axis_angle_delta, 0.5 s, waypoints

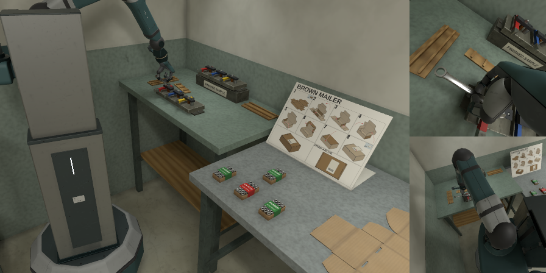R 300 -526 912, 11 33 -94, 6 -94 -32, 2, tips 18 33 107, 19 55 108, 7 45 62. Base. Camera -1326 -35 1536, 79 -37 -50, -40 -91 4

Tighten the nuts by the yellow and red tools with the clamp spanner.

position: 0.0 -0.4 0.2; rotation: 0.10 -0.22 -0.97 3.1; gripper: 0.0; thumb: 0.0 0.9 -0.5; index: 0.1 -0.5 -0.2; middle: 0.0 0.0 0.1
base: 0.0 0.0 0.0
